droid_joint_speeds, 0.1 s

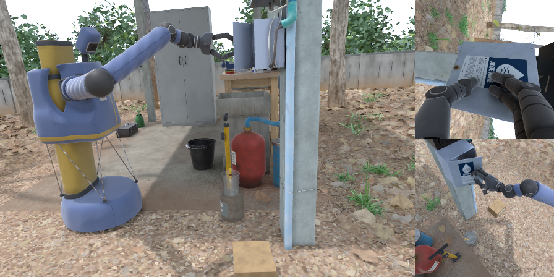R joints 95 51 -65 103 -51 -36 112, 1005 -266 1099, 96 17 -21, 21 3 98, 25, tips 0 -26 177, 15 23 178, -15 20 178. Torso joints 333. Camera 1035 -1832 1055, -12 96 -27, 99 11 -7

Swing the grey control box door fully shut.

[-0.04, -0.08, -0.02, -0.33, 0.20, 0.01, -0.29, 0.84, 0.000, 0.000, 0.000, 0.000, 0.000, 0.000, 0.000, 0.000, 0.000, 0.004]
